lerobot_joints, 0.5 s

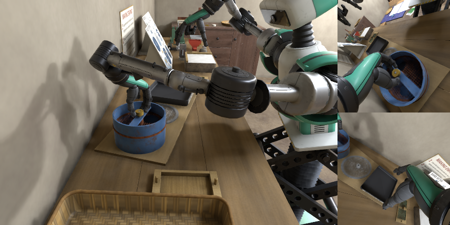R joints 130 55 -75 120 86 -98 64, 474 -151 267, 0 0 -100, 100 0 0, 96, tips 15 -12 123, 24 105 124, 6 106 125, -10 40 67, -22 39 60. L joints 114 35 -92 53 131 -100 -95, 601 204 120, 2 -1 -100, 47 88 0, 29, tips 15 -24 124, 24 -69 125, 6 -69 125, -10 -40 66, -22 -39 59. Torso joints 138. Base. Camera 391 866 486, 15 -87 -48, -98 -18 2
{"right_j1.pos": 129.6, "right_j2.pos": 55.1, "right_j3.pos": -74.8, "right_j4.pos": 120.1, "right_j5.pos": 85.8, "right_j6.pos": -97.7, "right_j7.pos": 63.7, "right_grip.pos": 100, "right_thumb_x.pos": 15.0, "right_thumb_y.pos": -12.3, "right_thumb_z.pos": 123.0, "right_index_x.pos": 23.7, "right_index_y.pos": 105.4, "right_index_z.pos": 124.3, "right_middle_x.pos": 6.1, "right_middle_y.pos": 106.3, "right_middle_z.pos": 125.3, "right_ring_x.pos": -10.2, "right_ring_y.pos": 40.5, "right_ring_z.pos": 66.7, "right_little_x.pos": -21.6, "right_little_y.pos": 39.2, "right_little_z.pos": 59.8, "left_j1.pos": 114.0, "left_j2.pos": 34.6, "left_j3.pos": -92.3, "left_j4.pos": 52.6, "left_j5.pos": 131.0, "left_j6.pos": -100.2, "left_j7.pos": -95.1, "left_grip.pos": 31, "left_thumb_x.pos": 14.8, "left_thumb_y.pos": -24.4, "left_thumb_z.pos": 124.2, "left_index_x.pos": 24.2, "left_index_y.pos": -69.3, "left_index_z.pos": 125.2, "left_middle_x.pos": 5.9, "left_middle_y.pos": -68.5, "left_middle_z.pos": 125.3, "left_ring_x.pos": -10.1, "left_ring_y.pos": -39.9, "left_ring_z.pos": 65.9, "left_little_x.pos": -21.5, "left_little_y.pos": -39.3, "left_little_z.pos": 59.5, "t1.pos": 138.3, "forward.pos": 0.0, "left.pos": 0.0, "turn_left.pos": 0.0}

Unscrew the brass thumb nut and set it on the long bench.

{"right_j1.pos": 129.5, "right_j2.pos": 55.3, "right_j3.pos": -74.8, "right_j4.pos": 120.1, "right_j5.pos": 85.8, "right_j6.pos": -97.5, "right_j7.pos": 63.6, "right_grip.pos": 100, "right_thumb_x.pos": 14.9, "right_thumb_y.pos": -12.0, "right_thumb_z.pos": 123.1, "right_index_x.pos": 23.1, "right_index_y.pos": 105.6, "right_index_z.pos": 124.3, "right_middle_x.pos": 5.9, "right_middle_y.pos": 106.3, "right_middle_z.pos": 125.3, "right_ring_x.pos": -10.2, "right_ring_y.pos": 40.5, "right_ring_z.pos": 66.4, "right_little_x.pos": -20.8, "right_little_y.pos": 38.8, "right_little_z.pos": 59.5, "left_j1.pos": 113.2, "left_j2.pos": 24.0, "left_j3.pos": -92.1, "left_j4.pos": 38.3, "left_j5.pos": 126.8, "left_j6.pos": -114.3, "left_j7.pos": -114.7, "left_grip.pos": 31, "left_thumb_x.pos": 14.9, "left_thumb_y.pos": -25.0, "left_thumb_z.pos": 124.3, "left_index_x.pos": 24.2, "left_index_y.pos": -69.3, "left_index_z.pos": 125.2, "left_middle_x.pos": 6.0, "left_middle_y.pos": -68.2, "left_middle_z.pos": 124.8, "left_ring_x.pos": -10.2, "left_ring_y.pos": -39.9, "left_ring_z.pos": 65.9, "left_little_x.pos": -20.9, "left_little_y.pos": -39.3, "left_little_z.pos": 59.0, "t1.pos": 138.6, "forward.pos": 0.0, "left.pos": 0.0, "turn_left.pos": 0.0}
